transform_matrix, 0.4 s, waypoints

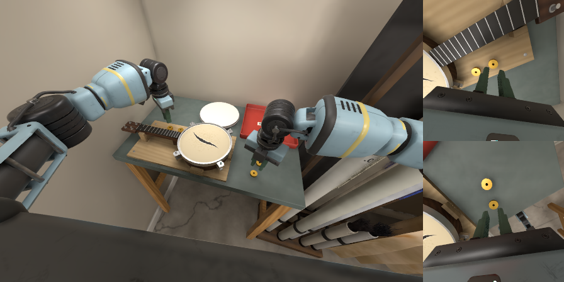R 461 -110 62, 1 0 -100, -51 -86 -1, 20. L 647 278 70, 0 0 -100, 73 69 0, 21. Base. Camera 165 11 501, 65 9 -75, 14 -99 0
right matrix: 0.862 -0.506 0.008 0.461 -0.506 -0.862 0.001 -0.110 0.006 -0.005 -1.000 0.062; gripper: 0.020
left matrix: -0.688 0.725 -0.004 0.647 0.725 0.689 0.002 0.278 0.004 -0.002 -1.000 0.070; gripper: 0.021
base: 0.000 0.000 0.000

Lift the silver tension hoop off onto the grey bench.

right matrix: 0.862 -0.506 0.006 0.467 -0.506 -0.862 0.001 -0.090 0.005 -0.004 -1.000 0.094
left matrix: 0.129 0.992 -0.008 0.636 0.992 -0.129 0.002 0.256 0.001 -0.008 -1.000 0.094
